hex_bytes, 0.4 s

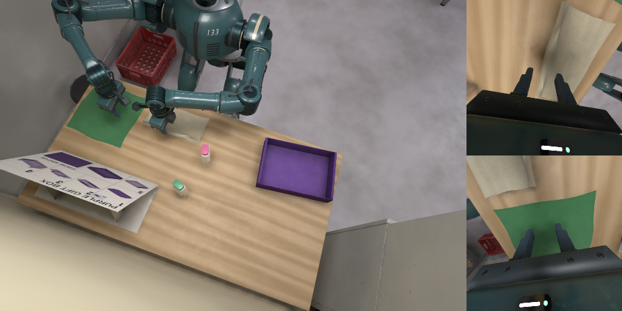R -395 983 550, 1 100 -1, -33 0 -94, 43. L -206 983 480, 0 100 0, 32 0 95, 44. Base. Camera 1883, 5 94 35, 100 -5 0

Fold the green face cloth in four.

62E8007917FE80B7FE9539CD7F479A80080080098B800800800
